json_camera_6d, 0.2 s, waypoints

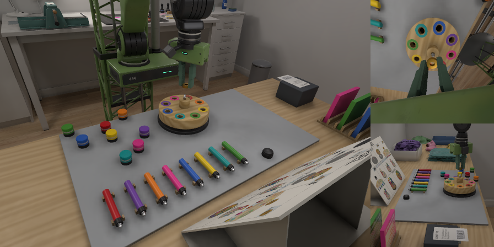R 3 -117 705, -6 82 57, -89 -30 34, 21. Base. Camera 442, 6 -82 -57
{"arm": {"position": [0.003, -0.117, 0.705], "rotation": [-0.445, 0.490, -0.749, -0.894, -0.298, 0.336], "gripper": 0.021}, "base": [0.000, 0.000, 0.000]}

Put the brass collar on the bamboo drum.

{"arm": {"position": [0.000, -0.116, 0.706], "rotation": [-0.445, 0.489, -0.750, -0.894, -0.299, 0.335], "gripper": 0.000}, "base": [0.000, 0.000, 0.000]}
